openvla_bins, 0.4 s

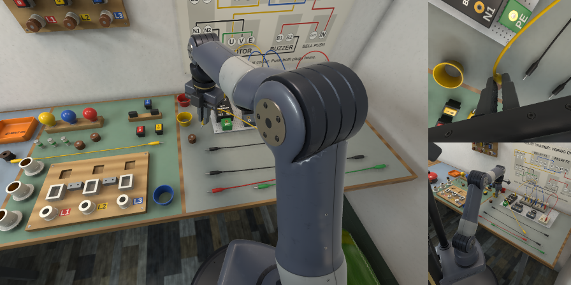R -34 -79 644, -5 67 74, 83 44 -34, 10. Base. Head 20 52. Camera 545, 0 -61 -79

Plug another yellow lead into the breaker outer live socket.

139 93 147 175 112 71 0 128 128 128 128 128
